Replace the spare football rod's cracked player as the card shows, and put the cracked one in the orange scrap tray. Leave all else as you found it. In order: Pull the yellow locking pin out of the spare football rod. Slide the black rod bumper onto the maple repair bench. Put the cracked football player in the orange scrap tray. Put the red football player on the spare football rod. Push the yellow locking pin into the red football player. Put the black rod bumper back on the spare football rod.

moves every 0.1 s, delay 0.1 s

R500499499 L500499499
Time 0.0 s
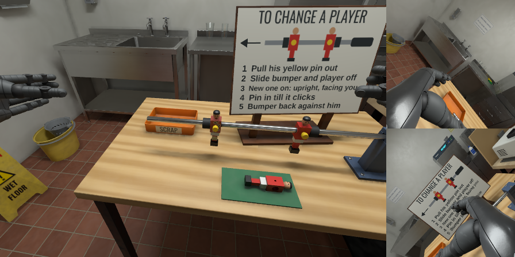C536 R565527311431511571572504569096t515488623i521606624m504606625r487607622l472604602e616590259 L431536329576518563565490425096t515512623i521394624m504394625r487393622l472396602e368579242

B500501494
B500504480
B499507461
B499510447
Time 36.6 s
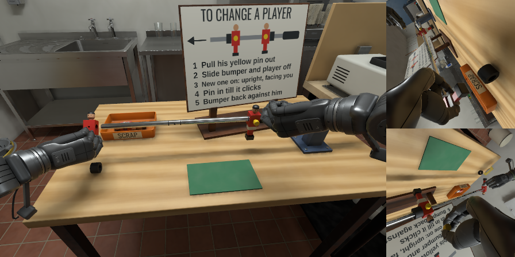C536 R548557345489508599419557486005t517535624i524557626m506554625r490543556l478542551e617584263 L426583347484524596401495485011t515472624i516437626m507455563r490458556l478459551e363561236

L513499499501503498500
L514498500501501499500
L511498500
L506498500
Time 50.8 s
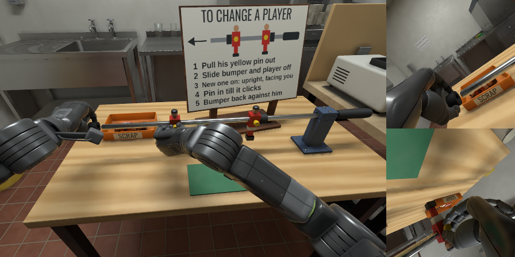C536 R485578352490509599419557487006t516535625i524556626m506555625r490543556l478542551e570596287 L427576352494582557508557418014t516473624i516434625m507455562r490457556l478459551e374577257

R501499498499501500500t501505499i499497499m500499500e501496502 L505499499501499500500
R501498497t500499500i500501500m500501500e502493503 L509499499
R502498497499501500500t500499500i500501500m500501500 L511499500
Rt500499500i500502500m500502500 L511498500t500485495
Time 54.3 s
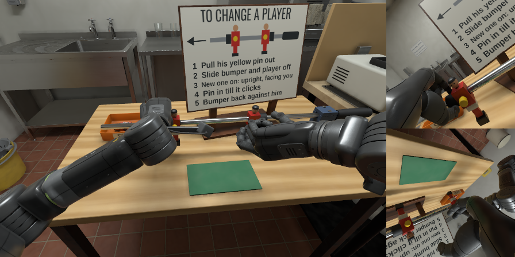C536 R536560331491510599419557487058t515510624i524583625m506584625r490540566l478539559e614585266 L478576358493582557510558419014t514473624i515434625m507455562r490457556l478459551e415585290

L500499499499501500500t502492498i501508498
Lt500500499i501500500
L500499499499500499500t500501500i500499500
Lt500502500i500499500e499496501
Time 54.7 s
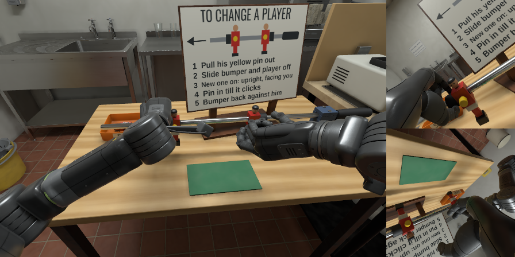C536 R536560331491510599419557487058t515510624i524583625m506584625r490540566l478539559e614585266 L478577357494582556509557418015t514474624i515433625m507455562r490457556l478459551e414585290

Lt500502500i500498500
L499497498t500503500i500498500
L500490493t501508500i500492500m500501504r500501504l500501503
L500481486501500500500t501513500i500487500m500502507
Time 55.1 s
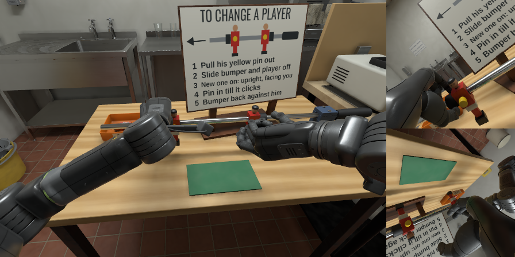C536 R536560331491510599419557487058t515510624i524583625m506584625r490540566l478539559e614585266 L478576357494583556510556418020t514477624i515430625m507455562r490457556l478459551e414584290

L496470478504500501500t501513500i500487500m499501508r500503504l501502506
R499499498 L490463472507500501500m499500506r500501505
L480461469511500501500i500496500m500500505r500501505l500500503
L474466471513500501500m500500503r500500504l500500502
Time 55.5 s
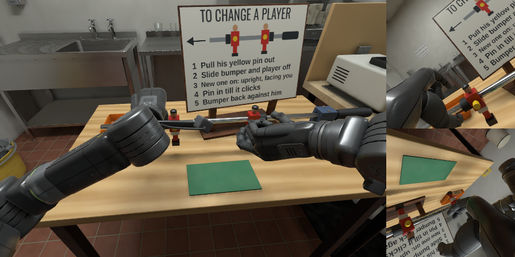C536 R536560331491510599419557487058t515510624i524583625m506584625r490540566l478539559e614585266 L476564348494579562509562422039t515491624i515416625m506456571r490460563l478461557e413580291

L475474477512500501500m500500502e475492490
L482482484509500501500l501500501
L490490491r500500501l501500501
hold
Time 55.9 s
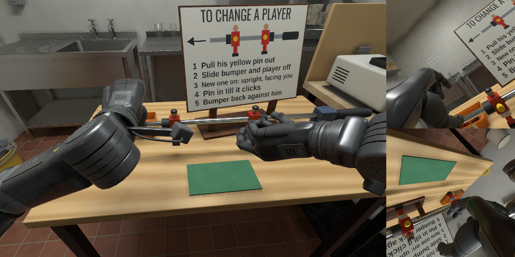C536 R536560331491510599419557487058t515510624i524583625m506584625r490540566l478539559e614585266 L468554341493568573508573432041t515492624i515415625m506457574r490460565l478461559e404577288

hold
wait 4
L498499499
hold
hold
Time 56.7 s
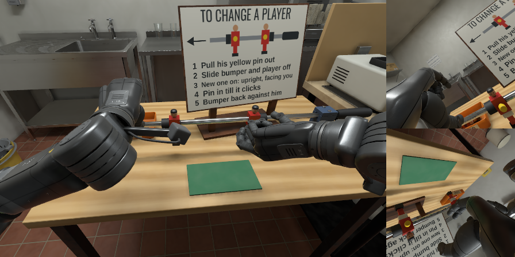C536 R536560331491510599419557487058t515510624i524583625m506584625r490540566l478539559e614585266 L467554340493568573508573432041t515492624i515415625m506457574r490460566l479461559e403577288

hold
hold
hold
hold
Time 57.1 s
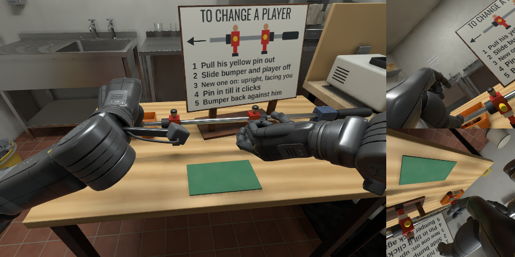C536 R536560331491510599419557487058t515510624i524583625m506584625r490540566l478539559e614585266 L467554340493568573508573432041t515492624i515415625m506457574r490460566l479461559e403577287

hold
hold
hold
hold
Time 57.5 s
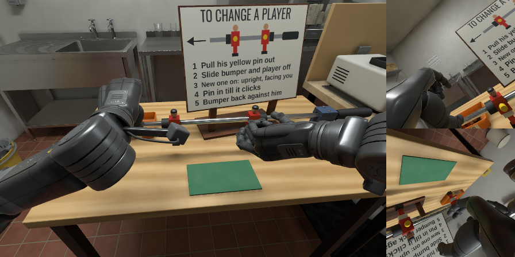C536 R536560331491510599419557487058t515510624i524583625m506584625r490540566l478539559e614585266 L467554340493568573508573432041t515492624i515415625m506457574r490460566l479461559e403577287

done
